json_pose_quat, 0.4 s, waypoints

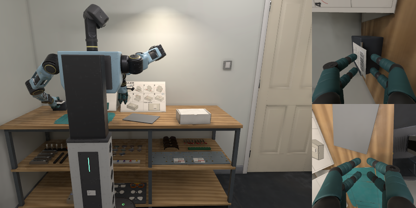R 383 -117 161, 21 1 -98, -97 15 -20, 12, tips 19 -14 131, 19 14 131, -19 14 131, -19 -14 131. L 654 527 78, 91 6 -41, -41 -3 -91, 30, tips 18 23 131, 19 -23 131, -19 -23 131, -19 23 131. Base. Camera -1090 -325 514, 97 -3 -25, -3 -100 1
{"right": {"position": [0.383, -0.117, 0.161], "rotation": [0.082, -0.648, 0.754, -0.066], "gripper": 0.012, "thumb": [0.019, -0.014, 0.131], "index": [0.019, 0.014, 0.131], "middle": [-0.019, 0.014, 0.131], "ring": [-0.019, -0.014, 0.131]}, "left": {"position": [0.654, 0.527, 0.078], "rotation": [0.395, -0.612, 0.575, -0.372], "gripper": 0.030, "thumb": [0.018, 0.023, 0.131], "index": [0.019, -0.023, 0.131], "middle": [-0.019, -0.023, 0.131], "ring": [-0.019, 0.023, 0.131]}, "base": [0.000, 0.000, 0.000]}

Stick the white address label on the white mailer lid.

{"right": {"position": [0.383, -0.116, 0.160], "rotation": [0.088, -0.649, 0.752, -0.070], "gripper": 0.000, "thumb": [0.019, -0.005, 0.131], "index": [0.019, 0.005, 0.131], "middle": [-0.019, 0.007, 0.131], "ring": [-0.019, -0.006, 0.131]}, "left": {"position": [0.653, 0.527, 0.078], "rotation": [0.392, -0.609, 0.577, -0.377], "gripper": 0.014, "thumb": [0.018, 0.014, 0.131], "index": [0.019, -0.015, 0.131], "middle": [-0.019, -0.014, 0.131], "ring": [-0.019, 0.013, 0.131]}}
